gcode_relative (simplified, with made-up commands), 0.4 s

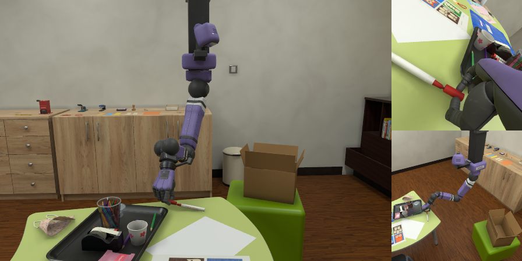R 564 -145 672, 2 7 -100, 96 -28 0, 0, tips 18 35 104, 19 60 105, 7 32 74, -8 29 67, -17 31 59. Base. Camera 1642 -82 1187, -98 4 -20, 4 100 -1

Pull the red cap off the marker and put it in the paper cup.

G91 G1 X3.1 Y-1.6 Z1.5 A-2.0 B0.1 C0.0 S0.4
